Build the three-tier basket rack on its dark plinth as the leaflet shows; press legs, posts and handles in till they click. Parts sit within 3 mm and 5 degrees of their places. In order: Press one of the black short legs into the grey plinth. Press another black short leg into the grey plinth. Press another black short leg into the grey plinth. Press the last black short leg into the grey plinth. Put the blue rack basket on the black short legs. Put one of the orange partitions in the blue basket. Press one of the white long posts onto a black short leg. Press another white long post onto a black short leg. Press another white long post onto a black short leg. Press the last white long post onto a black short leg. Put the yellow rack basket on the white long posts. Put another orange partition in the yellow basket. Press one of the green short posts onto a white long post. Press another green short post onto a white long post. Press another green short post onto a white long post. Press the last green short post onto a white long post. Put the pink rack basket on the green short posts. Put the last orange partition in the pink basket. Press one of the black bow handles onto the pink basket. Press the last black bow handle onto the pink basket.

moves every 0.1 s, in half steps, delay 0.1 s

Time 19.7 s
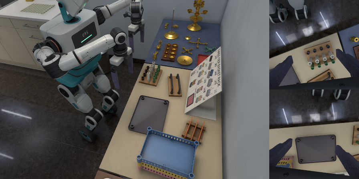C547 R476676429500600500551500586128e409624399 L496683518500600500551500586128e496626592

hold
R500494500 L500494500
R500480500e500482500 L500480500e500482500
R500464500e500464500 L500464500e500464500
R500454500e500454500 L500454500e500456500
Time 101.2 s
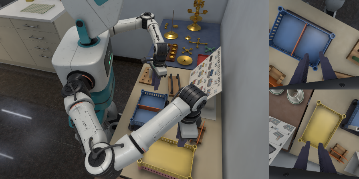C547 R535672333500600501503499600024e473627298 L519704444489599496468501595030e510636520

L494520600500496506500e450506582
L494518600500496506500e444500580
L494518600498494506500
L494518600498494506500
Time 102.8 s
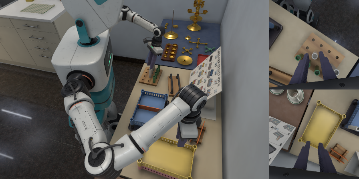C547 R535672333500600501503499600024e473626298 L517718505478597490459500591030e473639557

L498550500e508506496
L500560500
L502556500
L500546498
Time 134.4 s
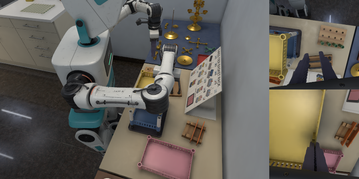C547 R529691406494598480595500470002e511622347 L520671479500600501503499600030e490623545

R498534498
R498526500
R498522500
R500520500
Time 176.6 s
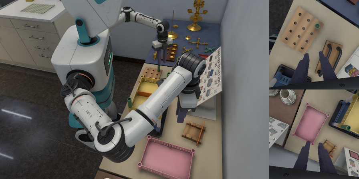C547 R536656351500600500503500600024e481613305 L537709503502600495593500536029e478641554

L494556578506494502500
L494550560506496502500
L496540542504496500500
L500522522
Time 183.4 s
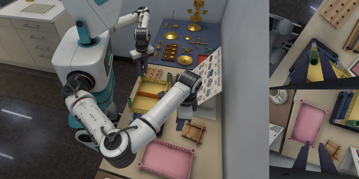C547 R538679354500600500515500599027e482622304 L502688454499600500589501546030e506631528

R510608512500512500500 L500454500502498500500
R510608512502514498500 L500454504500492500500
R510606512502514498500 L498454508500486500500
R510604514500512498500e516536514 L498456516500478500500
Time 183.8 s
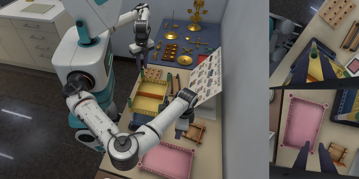C547 R541706357499600500526500596027e486633306 L502677454500600500587500549030e505624527

R508602512500512498500e518532518 L498458524500470500500e476458524
R506586510500510498500 L498460530500466500500e466450530
R504564506500508500500 L496460530500466500500
R504534502 L496460530500466500500
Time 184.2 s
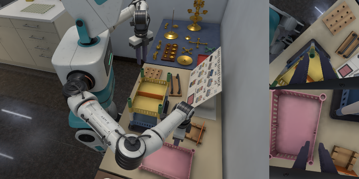C547 R542727359500600500534500594027e490640310 L502667459500600500574500568030e499615533

L498460530500464500500
R500498500 L498462530500464500500
L496462530500466500500
L496462530502466500500
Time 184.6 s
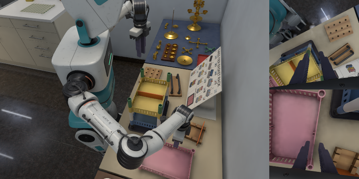C547 R542729359499600500535500594027e490640310 L501659466500600500553500585030e494612539

L498462530502466502500e468472518
L498462530500466502500e460468522
L496460530500466500500e464476520
L496462530500466500500
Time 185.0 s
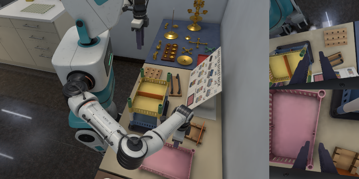C547 R543729359500600500535500594027e490640310 L500650473500600500529500596030e486606543

L498464530500468500500
L498470524502472500500
L498476518502478500500e482486506
L500488510e486488504
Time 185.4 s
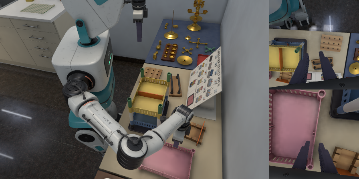C547 R543729359500600500535500594027e490640310 L500643478500600500506500600030e481604545

L500496504500498500500
L500500500
hold
R500504500
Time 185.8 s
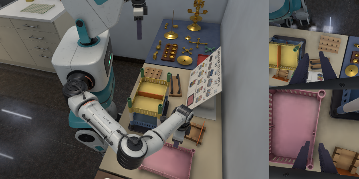C547 R543729359500600500535500594027e490640310 L500641479500600500503500600030e481603546

R500522500
R500544500500500498500
R500552500
R500548500
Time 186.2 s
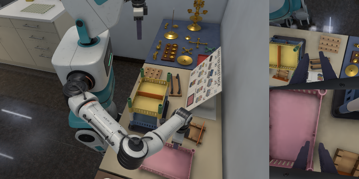C547 R543735359500600500535500594027e490642311 L500641479500600500504500600030e481603546

R500540500
R500530500
R500514500
hold
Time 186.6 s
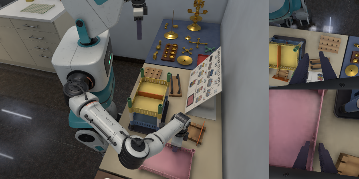C547 R543743359500600500535500594027e491646313 L500641479500600500504500600030e481603546

hold
R500500500500500500473
hold
hold
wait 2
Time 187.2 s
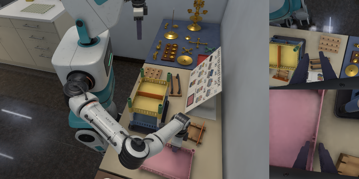C547 R543743359500600500535500594023e491647313 L500641479500600500504500600030e481603546

hold
hold
hold
R500480500
R500458500
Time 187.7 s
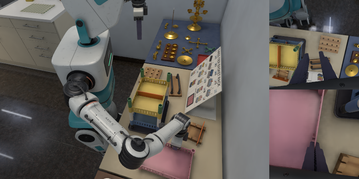C547 R542743359500600500535500594002e491646312 L500641479500600500504500600030e481603546

R500438498
R500426500
R500412500
R500400500
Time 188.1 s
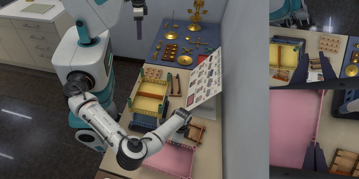C547 R543729359501600500535500594002e489639309 L500641479500600500504500600030e481603546

R500396500e496452492
R500396500
R500396500
R500396500
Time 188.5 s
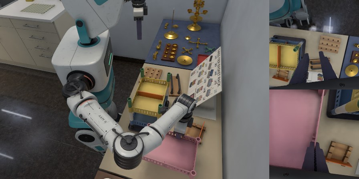C547 R543709359501600500535500594002e488632308 L500641479500600500504500600030e481604546

R500394500
R500394502
R498398510500508500500
R494404518500516500500e508458516
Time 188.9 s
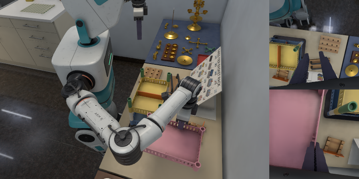C547 R542683360501600500536499593002e487622309 L500641479500600500504500600030e481603546

R492426526500526502500e510460520
R490452534500532502500
R488476538498536500500
R488486540498536500500
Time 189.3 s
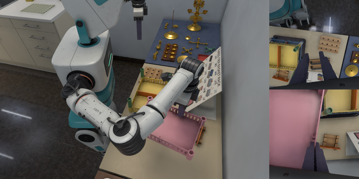C547 R541669365500600501552499585002e489616312 L500642479500600500504500600030e481604546

R488492540500534500500
R488494538500534502500
R486494538500536502500
R488494538500536500500
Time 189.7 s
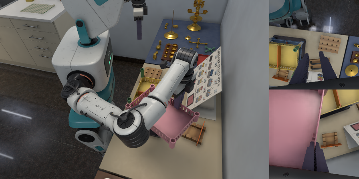C547 R538667374501600500573500568002e492613316 L500641479500600500504500600030e481604546

R488494538500534500500
R486494538500534502500
R486494538500536502500
R488494538500536500500e510482522
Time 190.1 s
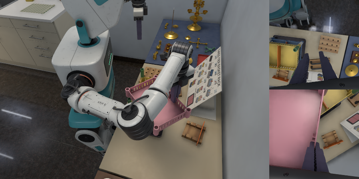C547 R535666383501600499591500542002e496610321 L500641479500600500504500600030e481604546

R488494538502534502500e510480524
R486494538502534502500
R488494538500536502500
R488494540500536502500
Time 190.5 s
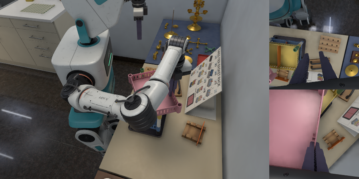C547 R533665390500600500598500520002e497607325 L500641479500600500504500600030e481603546

R488494540500534502500
R486494538500534500500
R486496536500534500500
R488498536502534502500
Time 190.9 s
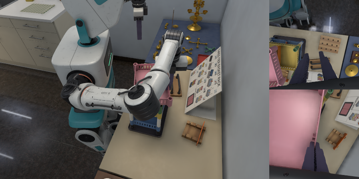C547 R531664399500600499600500492002e500604331 L500641479500600500504500600030e481603546

R492504530502528502500
R494510522500520502500
R494508512500510502500
hold
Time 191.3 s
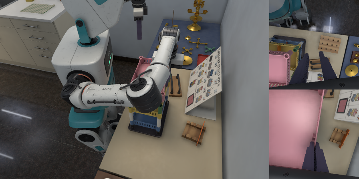C547 R529665406500600499596500471002e502603336 L500641479500600500504500600030e481603546

R500498500502500500500
hold
R500500500
R500516500
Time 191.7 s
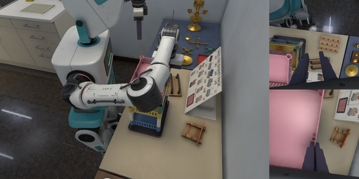C547 R529665406500600500595500470002e502603336 L500641479500600500504500600030e481603546

R500532500502500500500
R500532500
R500526500
R500522500
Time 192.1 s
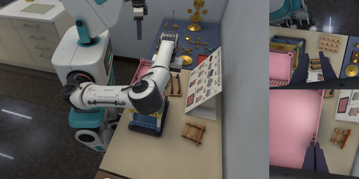C547 R529671406500600500595500470002e503606335 L500641479500600500504500600030e481603546

R498520500e500502500
R500518500
R500514500
hold
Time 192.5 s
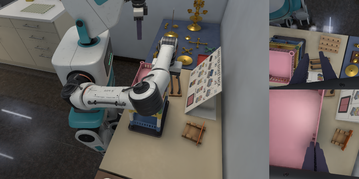C547 R529675406500600500595500470002e503607335 L500642479500600500504500600030e481604546

hold
hold
R500478502
R500456502
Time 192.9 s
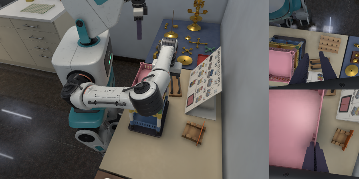C547 R529676406500600500595500470002e503606336 L500641479500600500504500600030e481604546

R500446500
R500450500
R498470500
R500490500
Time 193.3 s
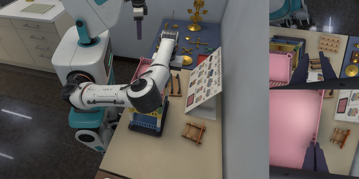C547 R529666406500600500595500470002e501603336 L500641479500600500504500600030e481603546

hold
hold
R498512500
R498524500
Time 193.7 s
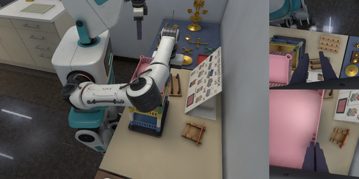C547 R529666406500600500595500470002e501603336 L500641479500600500504500600030e481603546

R498526500500502502500
R500522500
R500514500
hold
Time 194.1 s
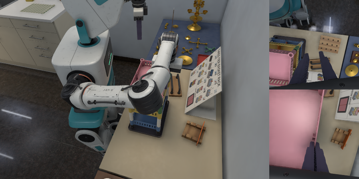C547 R529671406500600500595500469002e502605336 L500641479500600500504500600030e481603546

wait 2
R498500502
R498506502
R500510500
R500510500
